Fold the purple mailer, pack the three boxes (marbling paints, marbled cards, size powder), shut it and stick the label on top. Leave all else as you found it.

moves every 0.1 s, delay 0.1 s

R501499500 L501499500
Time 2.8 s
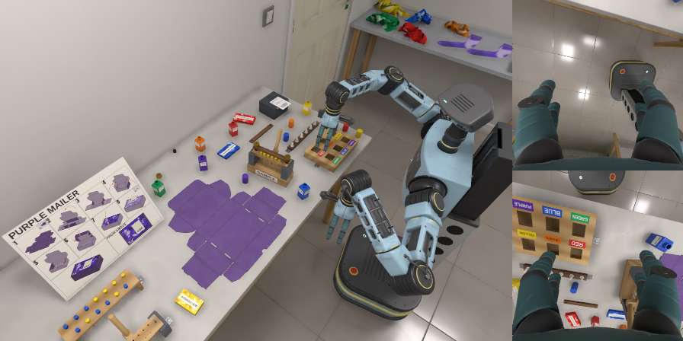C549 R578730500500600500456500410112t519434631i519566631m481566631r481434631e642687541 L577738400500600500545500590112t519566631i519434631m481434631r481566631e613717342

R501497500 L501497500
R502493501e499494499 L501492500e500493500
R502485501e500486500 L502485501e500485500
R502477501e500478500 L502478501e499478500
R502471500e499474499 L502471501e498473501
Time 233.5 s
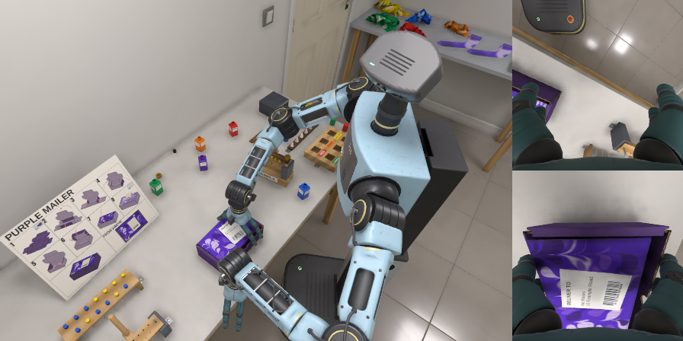C549 R490765410500600500579500439112t519417620i519584620m481584620r481416620e530687471 L491743337500600500485500401112t519583621i519417621m481417621r481582621e548675288

Rt500502501i500498502m500497502r500502502
Ri500496503m500496502r500504503
Ri500496503m500495503r500505503
Rt500503502i500495503m500495503r500505503
hold
Ri500497502
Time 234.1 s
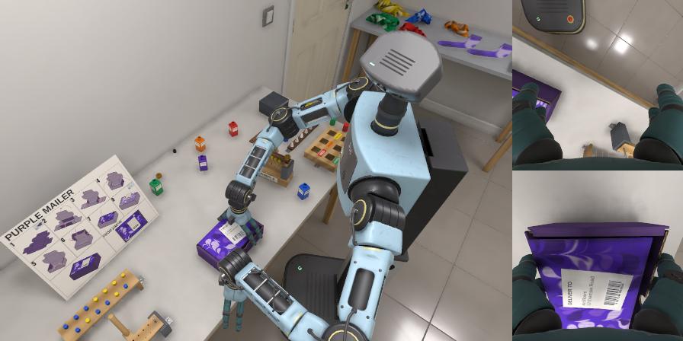C549 R490765410500600500579500439112t519417620i519583622m481582622r481417621e530687472 L491743337500600500485500401112t519583621i519417621m481417621r481582621e548675288

hold
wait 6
R501498501
R501496501
hold
Rt500503501i500496501m500495502r500504502
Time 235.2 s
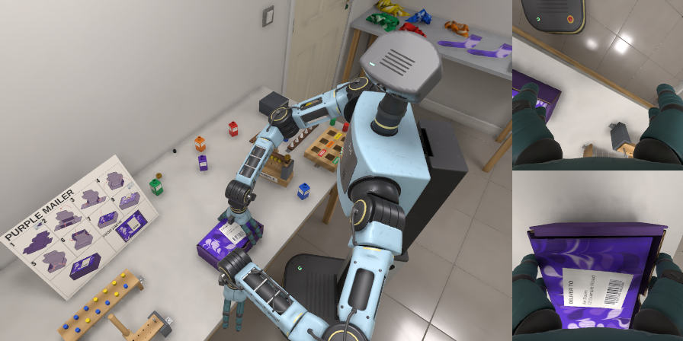C549 R490764410500600500579500439112t519418621i519581622m481581622r481418622e530686472 L491743337500600500485500401112t519583621i519417621m481417621r481582621e548675288

Rt500503501i500496501
Rt500505502i500495502m500494503r500505503
Rt500504502r500505503
R502499500t500505503i500494503m500493504r500507504
hold
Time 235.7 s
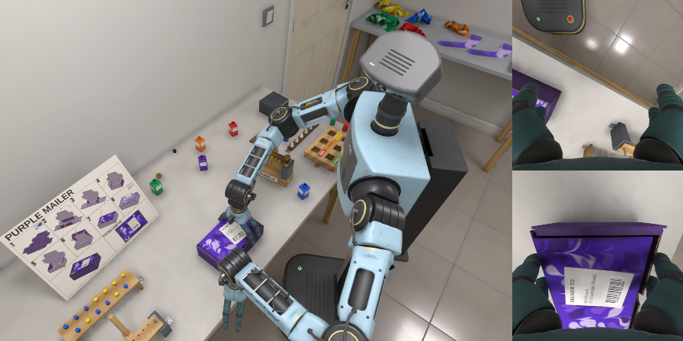C549 R490764410500600500579500439112t519421623i519578623m481578624r481421623e529686472 L491743337500600500485500401112t519583621i519417621m481417621r481582621e548675288

Rt500504503i500494503m500493503r500506503
Rt500505502i500494503m500492503r500507503
Rt500505503i500493504m500491504r500508504
Rt500506503i500492504m500491504r500509504
R501500501t500506503i500490504m500489505r500510504
Rt500503501i500495502m500495502r500505502
Rt500500499i500501500m500501500r500499500
Rt500497498i500503498m500503498r500497498
Rt500495497i500505497m500505497r500495497
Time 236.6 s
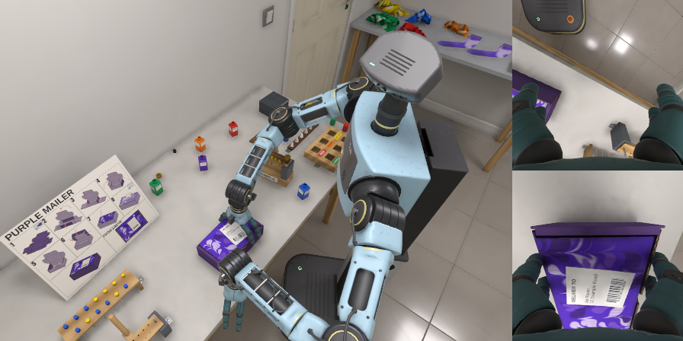C549 R490764410500600500579500439112t519422623i519578624m481577624r481421623e529686472 L491743337500600500485500401112t519583621i519417621m481417621r481582621e548675288

Rt500487493i500513492m500513492r500487492
Rt500486491i500515490m500515490r500485490
Rt500489493i500512492m500512492r500489492
Rm500507495
hold
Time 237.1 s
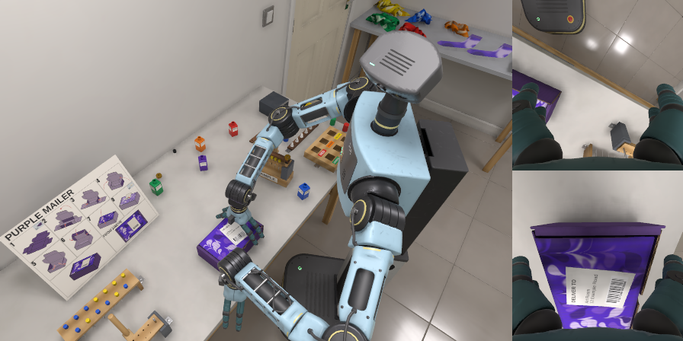C549 R490764410500600500579500439112t519406613i519592615m481592615r481409615e529686472 L491743337500600500485500401112t519583621i519417621m481417621r481582621e548675288

hold
Rm500501499
hold
Ri500501499
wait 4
R501499500
hold
hold
hold
R501485501
R502470502
R508458506
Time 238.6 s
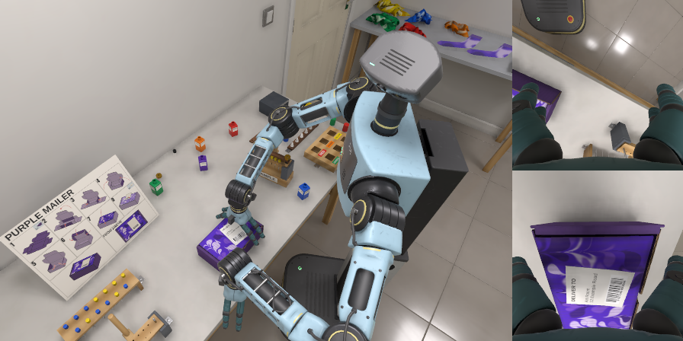C549 R490761410500600500579500439112t519406613i519593614m481593614r481409615e529685473 L491743337500600500485500401112t519583621i519417621m481417621r481582621e548675288

R515455512
R525453521
R533452528
R540450534
R542453535
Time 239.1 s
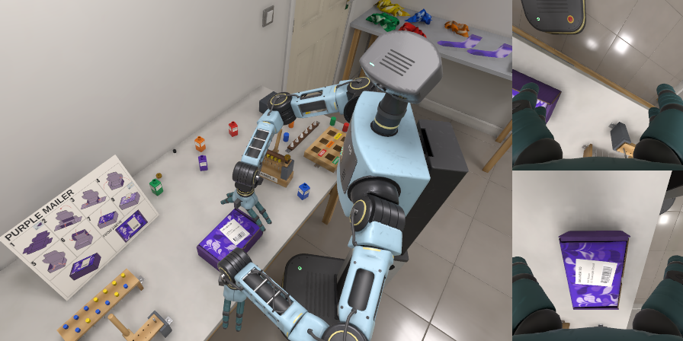C549 R497744415499600500579500439112t519406613i519593614m481593614r481409615e529679485 L491743337500600501485501401112t519583621i519417621m481417621r481582621e548675288

R531466526
hold
R506494505
hold
hold
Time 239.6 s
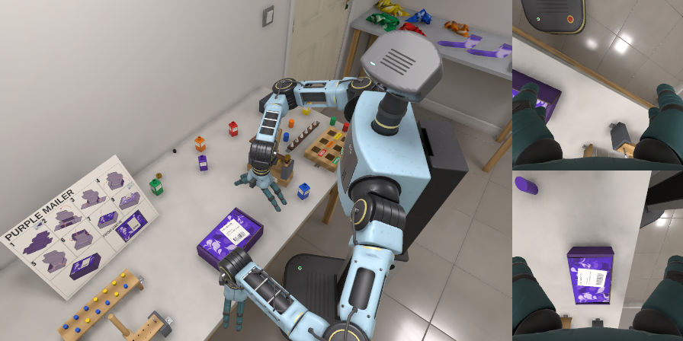C549 R508731424500600500579500439112t519406613i519593614m481593614r481409615e532675497 L491743337500600500485500401112t519583621i519417621m481417621r481582621e548675288

hold
hold
hold
hold
hold
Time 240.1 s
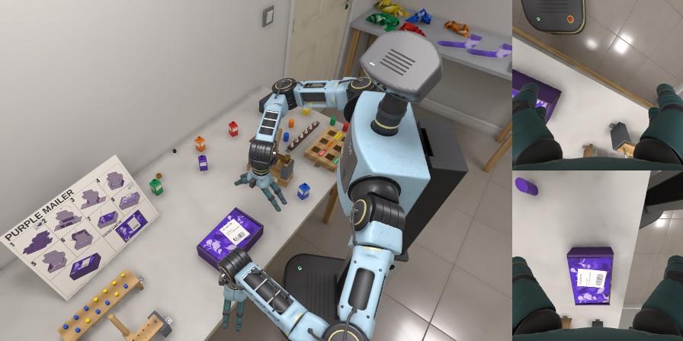C549 R508731424500600500579500439112t519406613i519593614m481593614r481409615e532675497 L491743337500600500485500401112t519583621i519417621m481417621r481582621e548675288

hold
hold
hold
hold
hold
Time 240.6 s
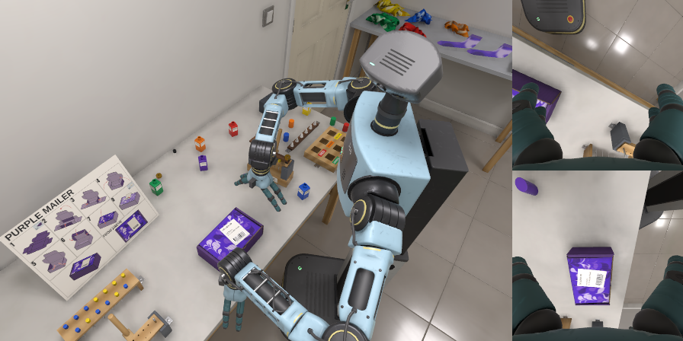C549 R508731424500600500579500439112t519406613i519593614m481593614r481409615e532675497 L491743337500600500485500401112t519583621i519417621m481417621r481582621e548675288

hold
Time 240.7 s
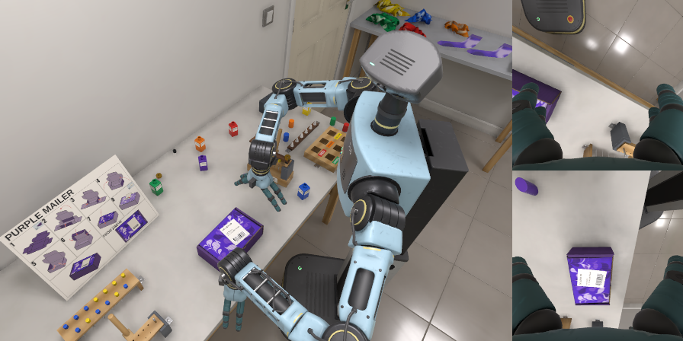C549 R508731424500600500579500439112t519406613i519593614m481593614r481409615e532675497 L491743337500600500485500401112t519583621i519417621m481417621r481582621e548675288

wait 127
Rr500496497
done
